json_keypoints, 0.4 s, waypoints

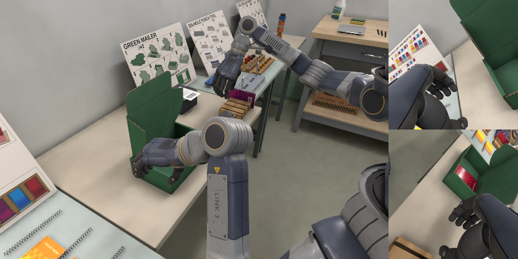R 553 -309 944, 13 -11 -98, 2 99 -11, 44, tips 15 17 124, 21 76 126, 4 76 125, -12 77 122, -27 79 109. L 501 189 964, 24 2 -97, -97 -8 -24, 47, tips 15 -16 124, 21 -77 125, 4 -77 125, -12 -78 121, -27 -80 110. Base. Camera 211 514 1402, 42 -69 -59, -86 -52 0
{"right": {"points": [537.3, -295.5, 1062.2, 552.6, -341.0, 947.6, 553.6, -277.4, 940.4], "thumb": [15.4, 17.4, 124.1], "index": [21.3, 76.4, 125.6], "middle": [3.8, 76.3, 125.3], "ring": [-12.4, 76.8, 121.6], "little": [-27.4, 79.0, 109.1]}, "left": {"points": [472.3, 186.2, 1080.6, 469.1, 186.1, 956.1, 533.5, 191.3, 972.2], "thumb": [15.3, -15.7, 124.0], "index": [21.0, -77.1, 125.1], "middle": [4.1, -77.4, 125.4], "ring": [-12.4, -77.8, 121.4], "little": [-27.4, -79.7, 109.6]}, "base": [0.0, 0.0, 0.000]}

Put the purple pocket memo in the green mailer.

{"right": {"points": [530.2, -444.3, 1030.4, 545.7, -485.2, 914.1, 546.9, -421.2, 909.5], "thumb": [15.2, 17.5, 124.1], "index": [21.5, 76.3, 125.7], "middle": [4.3, 75.9, 124.8]}, "left": {"points": [472.3, 185.9, 1080.8, 469.0, 185.7, 956.3, 533.5, 190.9, 972.4], "thumb": [15.5, -15.9, 124.0], "index": [21.0, -76.9, 125.1], "middle": [4.1, -77.3, 125.5], "ring": [-12.4, -77.8, 121.3], "little": [-27.5, -79.9, 109.6]}}
